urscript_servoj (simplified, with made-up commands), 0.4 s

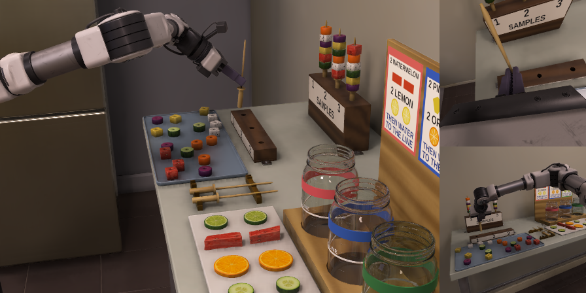R joints 10 109 -99 101 -124 71 90, 795 367 143, 74 17 -65, 22 -98 0, 3. Torso joints 624. Base. Camera 839 -1265 643, -6 92 -39, 100 5 -4
servoj([0.1684, 1.9011, -1.7348, 1.7620, -2.1566, 1.2329, 1.5700])
rq_move(247)
set_torso([0.624])
set_base([0.000, 0.000, 0.0000])

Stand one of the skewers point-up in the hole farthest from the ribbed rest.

servoj([0.0819, 1.8550, -1.8014, 1.7293, -2.3206, 1.2461, 1.6755])
rq_move(255)
